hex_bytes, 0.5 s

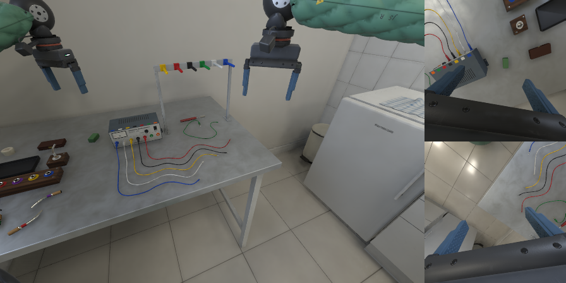R 153 178 478, 0 100 2, -96 0 28, 107. L -494 206 598, 0 100 0, -97 0 26, 110. Camera 466, 0 59 81, 100 0 0

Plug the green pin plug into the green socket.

5A0AB5B2C6DA5C7C0D13F800802802800800800000
